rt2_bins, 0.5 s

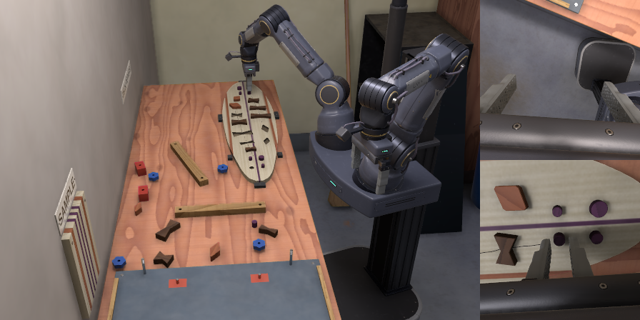R 217 -680 51, 0 0 -100, -23 -97 0, 23. L 299 433 309, 0 0 -100, 0 -100 0, 110. Base. Camera 946 1376 1080, -26 -80 -54, -95 33 -2

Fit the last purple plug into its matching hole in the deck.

0 128 128 155 128 128 128 203 128 128 128 128 128 128 0 128 128 128
